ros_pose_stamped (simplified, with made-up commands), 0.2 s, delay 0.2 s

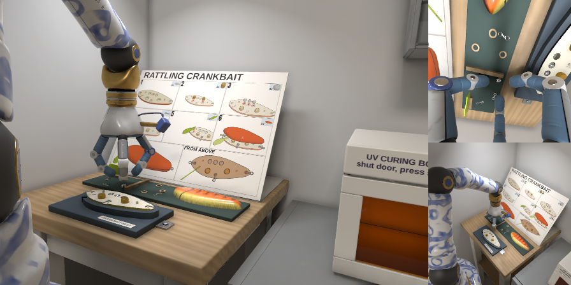R 460 -124 33, -1 -1 -100, -52 85 0, 38, tips 0 -28 133, 23 13 133, -23 13 133. Camera -202 -135 229, 95 -26 -18, -26 -97 4
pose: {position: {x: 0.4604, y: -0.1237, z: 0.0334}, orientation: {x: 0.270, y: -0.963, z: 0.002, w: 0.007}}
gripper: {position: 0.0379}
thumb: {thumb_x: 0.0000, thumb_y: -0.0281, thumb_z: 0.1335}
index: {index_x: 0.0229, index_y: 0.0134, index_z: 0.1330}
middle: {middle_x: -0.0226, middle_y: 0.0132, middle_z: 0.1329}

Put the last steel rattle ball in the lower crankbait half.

pose: {position: {x: 0.4612, y: -0.1239, z: 0.0299}, orientation: {x: 0.279, y: -0.960, z: -0.001, w: 0.004}}
gripper: {position: 0.0202}
thumb: {thumb_x: 0.0000, thumb_y: -0.0200, thumb_z: 0.1328}
index: {index_x: 0.0133, index_y: 0.0079, index_z: 0.1328}
middle: {middle_x: -0.0139, middle_y: 0.0079, middle_z: 0.1327}
